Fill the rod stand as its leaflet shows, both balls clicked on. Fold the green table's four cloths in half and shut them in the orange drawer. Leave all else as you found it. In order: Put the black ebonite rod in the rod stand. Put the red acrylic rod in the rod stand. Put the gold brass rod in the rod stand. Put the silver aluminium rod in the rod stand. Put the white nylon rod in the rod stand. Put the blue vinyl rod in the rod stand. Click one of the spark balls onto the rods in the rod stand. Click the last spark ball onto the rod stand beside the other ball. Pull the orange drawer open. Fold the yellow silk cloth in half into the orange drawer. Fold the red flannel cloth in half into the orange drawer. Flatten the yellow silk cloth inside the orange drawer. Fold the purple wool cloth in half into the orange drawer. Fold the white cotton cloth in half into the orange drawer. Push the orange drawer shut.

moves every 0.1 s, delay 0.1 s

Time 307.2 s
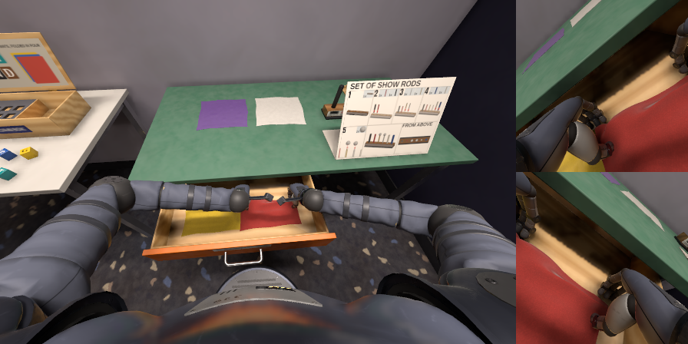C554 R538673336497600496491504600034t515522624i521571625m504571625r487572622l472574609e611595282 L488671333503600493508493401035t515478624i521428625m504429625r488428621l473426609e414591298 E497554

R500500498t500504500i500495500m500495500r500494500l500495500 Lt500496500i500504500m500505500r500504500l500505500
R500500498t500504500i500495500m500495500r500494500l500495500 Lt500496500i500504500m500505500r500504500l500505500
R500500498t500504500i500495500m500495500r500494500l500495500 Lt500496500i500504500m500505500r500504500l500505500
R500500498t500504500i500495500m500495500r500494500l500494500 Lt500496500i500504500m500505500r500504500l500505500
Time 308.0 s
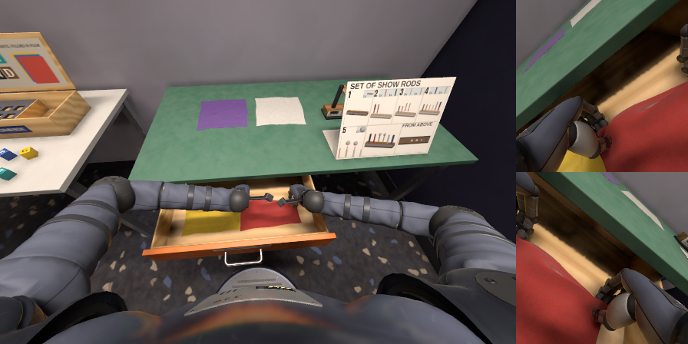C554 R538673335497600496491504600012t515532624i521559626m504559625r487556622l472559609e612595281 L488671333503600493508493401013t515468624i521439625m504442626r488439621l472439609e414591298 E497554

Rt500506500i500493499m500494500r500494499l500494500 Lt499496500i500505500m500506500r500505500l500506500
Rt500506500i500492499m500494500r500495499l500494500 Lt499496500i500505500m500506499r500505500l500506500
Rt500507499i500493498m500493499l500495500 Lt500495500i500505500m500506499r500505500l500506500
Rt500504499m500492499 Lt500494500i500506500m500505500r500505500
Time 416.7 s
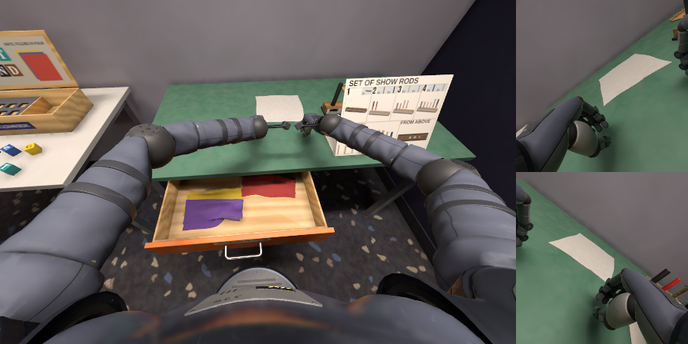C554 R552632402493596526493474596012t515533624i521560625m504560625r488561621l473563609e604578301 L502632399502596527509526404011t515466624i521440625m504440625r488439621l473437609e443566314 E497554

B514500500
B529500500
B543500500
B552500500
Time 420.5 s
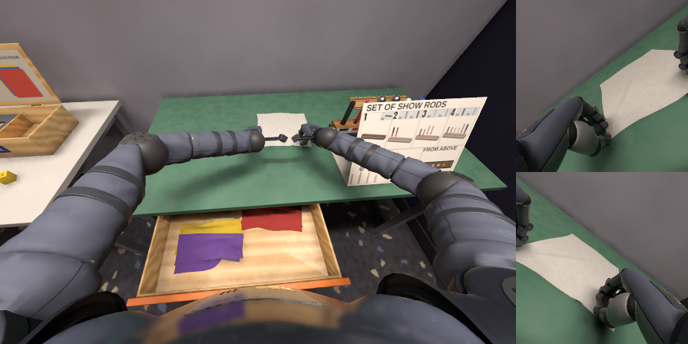C554 R549639394493596526493473596009t515536624i521560625m504560625r488561621l473563609e605583297 L499639390503596527509527404009t517465624i521440625m504440625r488439621l473437609e438570313 E497554

R489502479e506502494 L488501480t498506501
R487501479 L488501479t498506501
R487501479t501493501 L487501479t497506501
R488502480 L487501480t497506501
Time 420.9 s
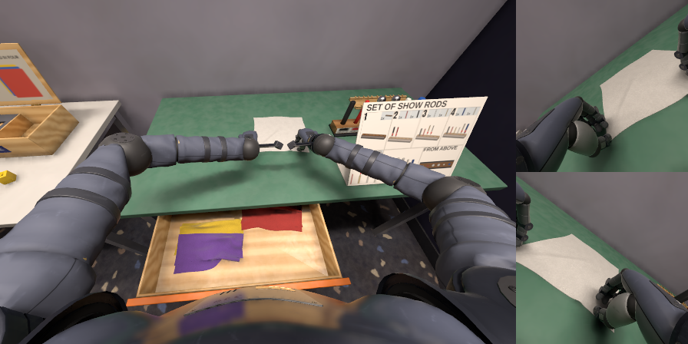C554 R545639385493596527493473596010t515535624i521560625m504560625r488561621l473563609e608584294 L495639382503596527509527404011t516466624i521440625m504440625r488439621l473437609e429570312 E497554

R488502480 L488501480e483497496
R488502479t501494502 L488502479e484497496
R488502479t501494502 L488502479e483499495
R489502478t501493502 L489502479t498505501e484500495
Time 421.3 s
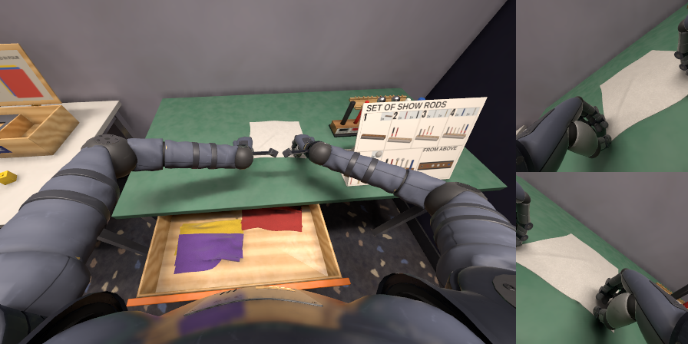C554 R540639377493596527493473596010t515535624i521560625m504560625r488561621l473563609e609586292 L490639374503596527509527404012t515467624i521440625m504440625r488439621l473437609e421569310 E497554

R490502478 L490502478e486501495
R492502477 L492501477e487500495
R494502477t502492501 L493501477e490501496
R495502477 L495502478e492503496
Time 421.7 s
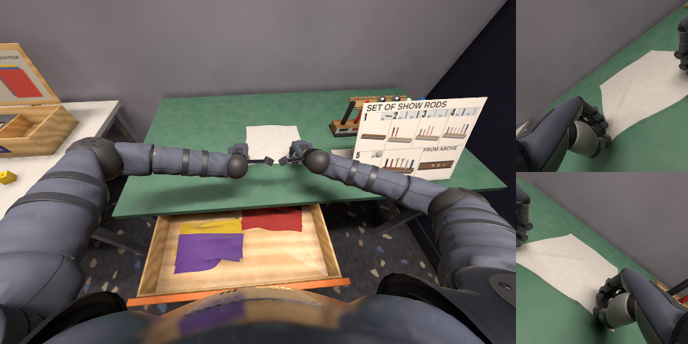C554 R537639368493596527493473596011t515534624i521560625m504560625r488561621l473563609e610588289 L486639365503596527509527404012t515467624i521440625m504440625r488439621l473437609e415569308 E497554

R497502479 L497502480e494502497
R498502483 L498502483
R499503488t500494502 L499502487
R500502493 L499502492
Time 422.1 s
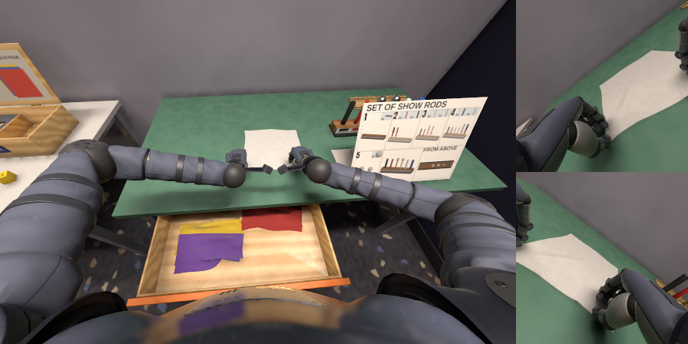C554 R536639360493596527493473596012t516533624i521560625m504560625r488561621l473563609e612589286 L485639357503596527509527404012t514467624i521440625m504440625r488439621l473437609e412570307 E497554

Rt499493502
hold
L500501499
R500501499t498488501i500504500m500504500r500504500l500504500 L500500499t499511502i500495500m500495501r500496500l500495500
R500496499t498478500i500513500m500513500r500512500l500510500 L500495499t500521501i500486500m500487501r500487500l500488500
R500489500t498467498i500518500m500519500r500518500l499516501 L500488500t500532499i500479500m500481500r500481500l500483500
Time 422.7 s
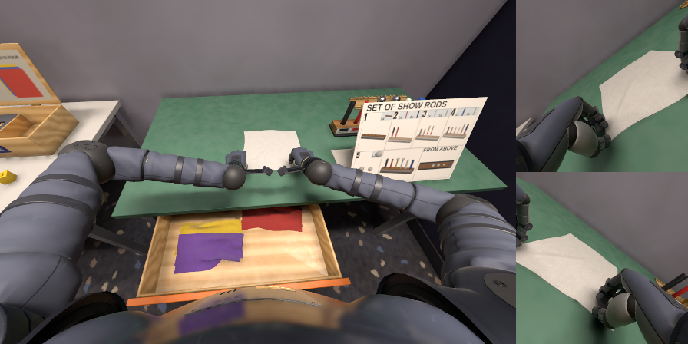C554 R536639359493596526493473596013t516533625i521561625m504561625r488562621l473564609e613589286 L485639356503596527509527404013t514467624i521439625m504439625r488438621l473436609e412570306 E497554

R501483505499500500500t499463496i500522500m500521500r500522500l499522500 L501483506499500500500t501536497i500479500m500479500r500484501l500481500
R503481512498501499500t500484498m500515500l500516499 L502481513498501500500t501514499i500486500r500487500
R505488519496501499500t500502500 L503487520496501500500t500498500m500492500r500491500e504486505
R505494524494501499500t501510502 L504495526494501500500t500491501l501498500e508488506
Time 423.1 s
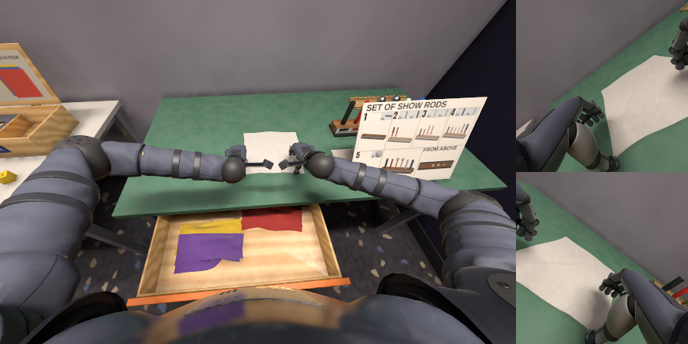C554 R536633362494597525494475597074t514495623i521585625m504584625r488585622l472588610e613586288 L486633359503597526509525404073t515503624i521415626m504415626r488417622l472414610e411566307 E497554

R507497527494501499500t500508501 L504498528494502500500r500498500l500497499e510490506
R507498527494502499500 L504498528494502500500t500497500
R507498526494502499500 L504497528494502500500
R506497526494501499500 L504498527494502501500
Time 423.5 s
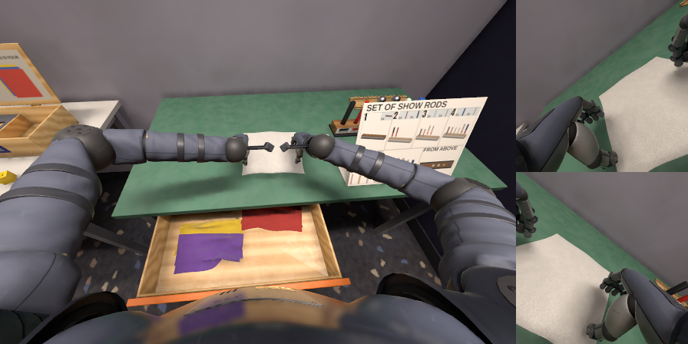C554 R539631372495599516495484599066t515506624i521587625m504587625r488587621l472590609e609583293 L487632369503599517506516402067t515495625i521413626m504412626r488412622l473413610e415562309 E497554

R506499527495501499500e489491515 L504500527495502501500
R506503526495501500500 L504503527495501500500
R504508523495501500500 L502507524496501499500
R502511520496500500500 L502510520496500500500
